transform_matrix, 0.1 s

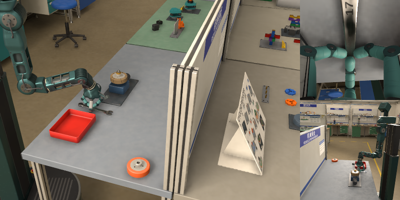R 366 85 1, -16 7 -98, -81 -58 9, 8, tips 0 -16 136, 14 8 136, -4 2 128. Base. Camera 677 -1416 1059, 1 83 -55, 100 0 2
matrix: 0.566 -0.809 -0.159 0.366 -0.811 -0.581 0.071 0.085 -0.150 0.089 -0.985 0.001; gripper: 0.008; thumb: 0.000 -0.016 0.136; index: 0.014 0.008 0.136; middle: -0.004 0.002 0.128
base: 0.000 0.000 0.000

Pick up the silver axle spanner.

matrix: 0.567 -0.810 -0.147 0.367 -0.811 -0.581 0.071 0.085 -0.143 0.079 -0.987 0.018; gripper: 0.009; thumb: 0.000 -0.015 0.135; index: 0.011 0.006 0.134; middle: -0.013 0.007 0.134
